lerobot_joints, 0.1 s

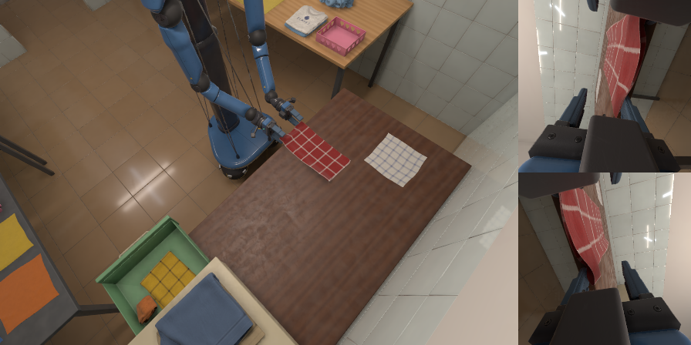R joints -34 -3 56 -129 -43 51, 513 -68 29, 100 2 -9, 9 -1 100, 61. L joints -31 -3 57 -134 -39 55, 517 67 29, 99 -7 -9, -9 0 -100, 62. Torso joints 746. Base. Camera 1026 -632 1232, -35 25 -90, 72 69 -8
{"right_j1.pos": -33.9, "right_j2.pos": -2.6, "right_j3.pos": 56.3, "right_j4.pos": -128.7, "right_j5.pos": -43.3, "right_j6.pos": 51.3, "right_grip.pos": 65, "left_j1.pos": -31.4, "left_j2.pos": -3.2, "left_j3.pos": 57.3, "left_j4.pos": -134.4, "left_j5.pos": -39.4, "left_j6.pos": 54.9, "left_grip.pos": 66, "t1.pos": 746.5, "forward.pos": 0.0, "left.pos": 0.0, "turn_left.pos": 0.0}

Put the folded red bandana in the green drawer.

{"right_j1.pos": -33.9, "right_j2.pos": -1.6, "right_j3.pos": 53.7, "right_j4.pos": -130.0, "right_j5.pos": -44.4, "right_j6.pos": 53.2, "right_grip.pos": 28, "left_j1.pos": -31.4, "left_j2.pos": -2.4, "left_j3.pos": 55.1, "left_j4.pos": -135.6, "left_j5.pos": -40.4, "left_j6.pos": 56.4, "left_grip.pos": 28, "t1.pos": 746.5, "forward.pos": 0.0, "left.pos": 0.0, "turn_left.pos": 0.0}
